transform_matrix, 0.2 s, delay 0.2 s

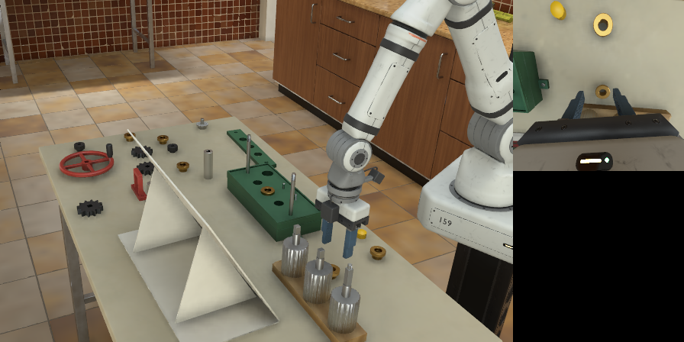R 415 -179 71, -1 0 -100, 23 97 0, 53. Base. Camera 1324 315 776, -69 -55 -47, -64 77 4
matrix: -0.974 0.226 -0.006 0.415 0.226 0.974 -0.002 -0.179 0.005 -0.003 -1.000 0.071; gripper: 0.053
base: 0.000 0.000 0.000

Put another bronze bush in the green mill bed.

matrix: -0.973 0.231 0.002 0.433 0.231 0.973 0.001 -0.175 -0.001 0.002 -1.000 0.068
